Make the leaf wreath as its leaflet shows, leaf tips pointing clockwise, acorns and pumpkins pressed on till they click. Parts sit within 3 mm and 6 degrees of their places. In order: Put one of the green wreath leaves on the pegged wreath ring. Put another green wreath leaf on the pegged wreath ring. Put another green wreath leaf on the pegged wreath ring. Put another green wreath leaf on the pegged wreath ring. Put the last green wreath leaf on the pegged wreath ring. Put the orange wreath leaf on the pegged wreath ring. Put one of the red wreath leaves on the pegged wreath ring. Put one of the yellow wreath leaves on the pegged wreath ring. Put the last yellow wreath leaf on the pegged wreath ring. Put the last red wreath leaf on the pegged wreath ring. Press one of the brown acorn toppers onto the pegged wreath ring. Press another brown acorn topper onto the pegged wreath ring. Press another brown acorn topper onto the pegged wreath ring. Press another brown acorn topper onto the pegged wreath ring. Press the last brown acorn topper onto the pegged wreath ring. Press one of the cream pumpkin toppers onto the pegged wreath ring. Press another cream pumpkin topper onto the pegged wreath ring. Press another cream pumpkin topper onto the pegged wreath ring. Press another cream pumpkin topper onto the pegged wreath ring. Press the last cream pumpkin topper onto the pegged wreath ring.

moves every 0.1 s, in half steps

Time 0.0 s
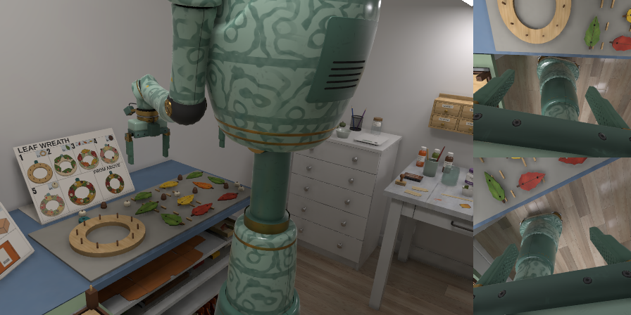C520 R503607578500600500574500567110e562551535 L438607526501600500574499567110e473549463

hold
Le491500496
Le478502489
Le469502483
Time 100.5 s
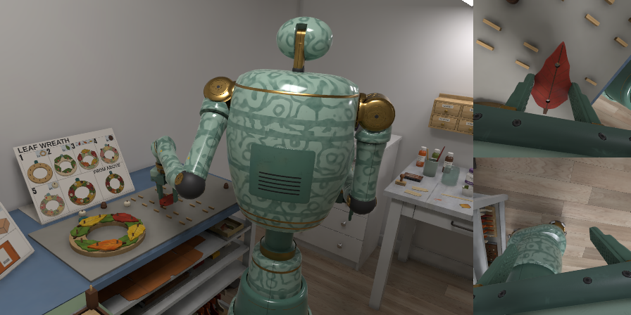C520 R616692606500600501597500475110e613637534 L440669576507600506595495470054e470619509

L398500443496464501500e472482489
L401498440496464501500e473482492
L402498436495464503500e475482494
L405500431495464503500e477484495
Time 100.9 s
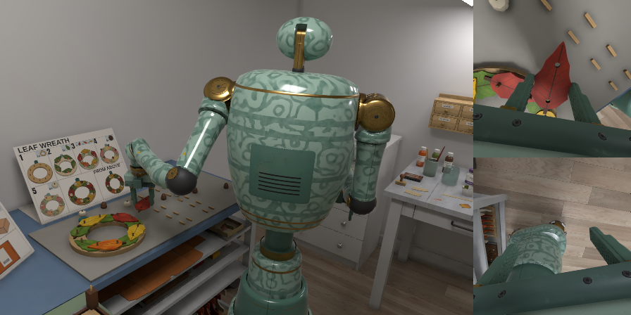C520 R616692606500600501597500475110e613637534 L419668564505600505600495496054e464615508

L409500425495462503500e477484495
L413500422495462503500e478486497
L416498419495464503500e476484498
L421500416495464503500e475484500
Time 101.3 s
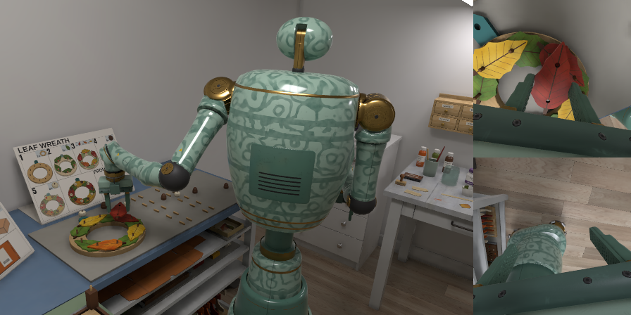C520 R616692606500600501597500475110e613637534 L401668548504600503597496522054e459612507

L422500410495464503500e475484500
L427502407495464503500e473484502
L434506406495464503500e472486506
L441512410495466503500
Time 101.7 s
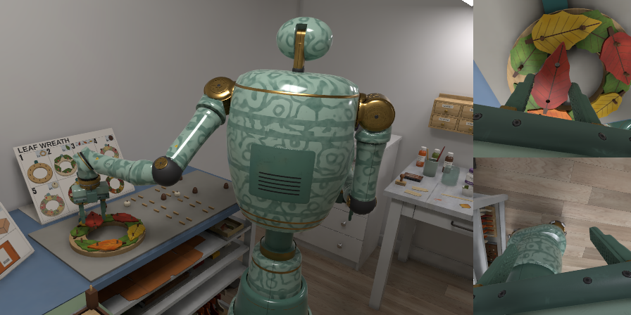C520 R616692606500600501597500475110e613637534 L386669529502600501588497547054e453608507

L456522434497476503500
L475528459497488503500
L490522481498496501500
hold
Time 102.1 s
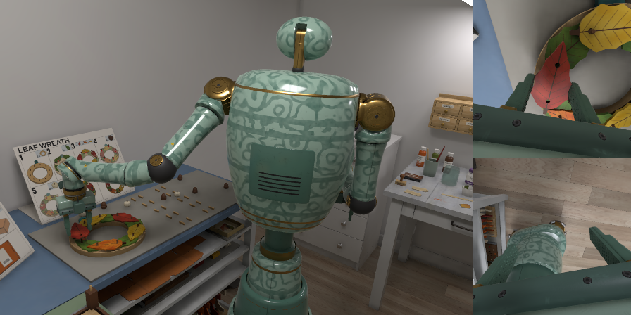C520 R616692606500600501597500475110e613637534 L379673519501600501582499557054e449607510

hold
hold
L502502499
L500506498498500501500
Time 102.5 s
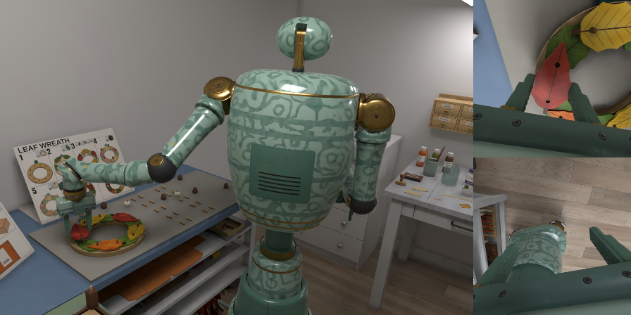C520 R616692606500600501597500475110e613637534 L379674519501600500582499557054e449607510

L500508500
L500510500
L500516500
L500520500
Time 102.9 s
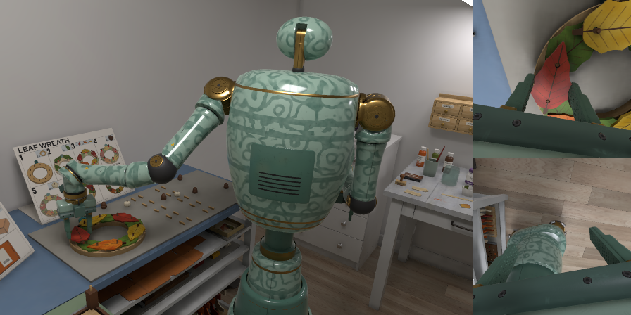C520 R616692606500600501597500475110e613637534 L379677519500600499582500557054e449608511

L500516500
L500510500
hold
L502502500
hold
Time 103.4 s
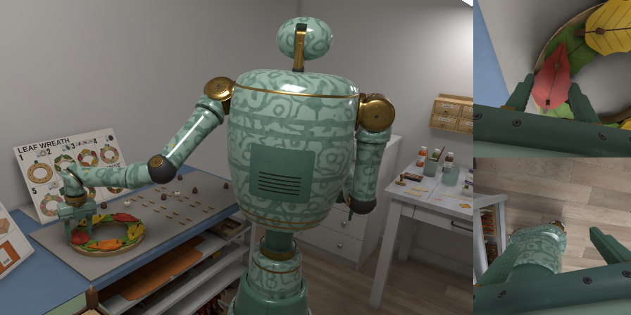C520 R616692606500600501597500475110e613637534 L379679519500600499582500557054e449609512

hold
L500500498500500500511
hold
hold
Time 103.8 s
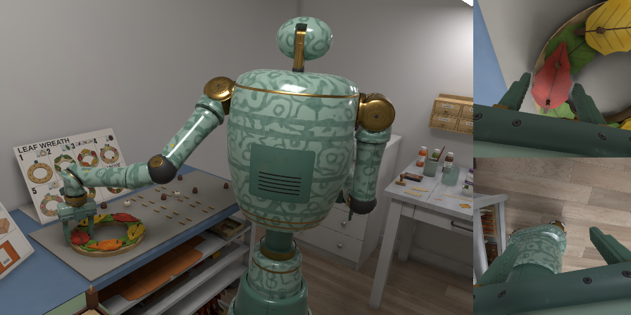C520 R616692606500600501597500475110e613637534 L379679519500600499582500557065e449609511

L500500500
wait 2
L501476502
L506454510
L522448538
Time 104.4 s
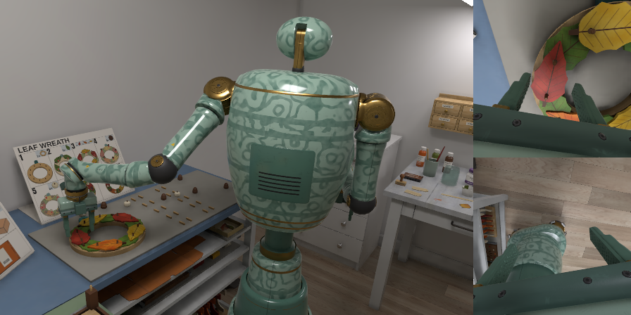C520 R616692606500600501597500475110e613637534 L380673521500600499582501557065e450608509

L541458569500502498500e524508487
L551474588e525518498
L556488595500504498466
L557498598
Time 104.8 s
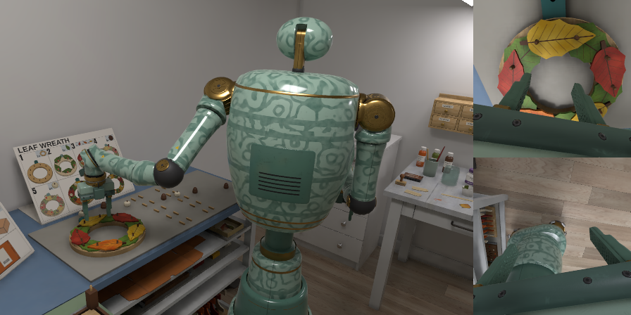C520 R616692606500600501597500475110e613637534 L391668539500600499583501555048e455610508

L557500598502504499500
L557500598e506520520
L557500600500504498500e500522525
L557500600500504498500e495520530
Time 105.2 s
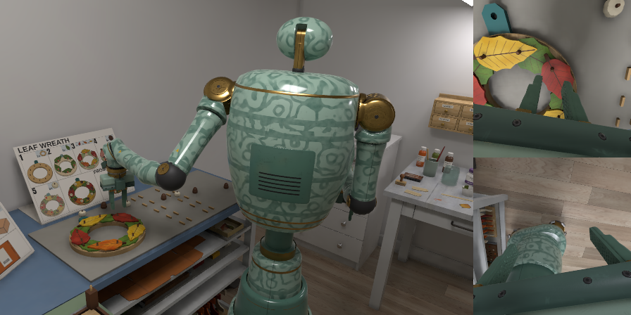C520 R616692606500600501597500475110e613637534 L402669559500600499585501553031e456614511

L557500598e491518531
L555500597502502499500e487516536
L555500597500504498500e482518541
L555498597500504498500e481518547
